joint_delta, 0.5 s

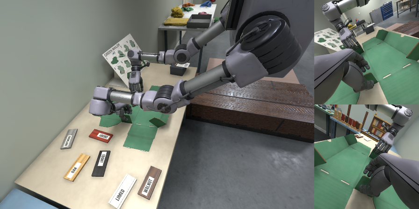R joints 43 -3 49 42 -99 -80, 560 -114 71, -19 11 -98, 0 99 11, 33, tips 15 22 125, 23 71 125, 5 71 126, -13 71 122, -33 72 110. L joints 45 -3 47 42 -99 -81, 562 115 71, -20 -10 -98, 1 99 -10, 34, tips 15 -22 125, 23 -71 125, 5 -71 125, -13 -72 122, -33 -72 110. Torso joints 494. Base. Camera 199 642 714, 23 -69 -68, -97 -25 -7

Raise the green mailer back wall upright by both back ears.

R501501499501500499481t500510500i500490500m500488500r500490500l502490500 L500500500500500500483t500490500i500508500m500510500r500510500l502510500 B500500500
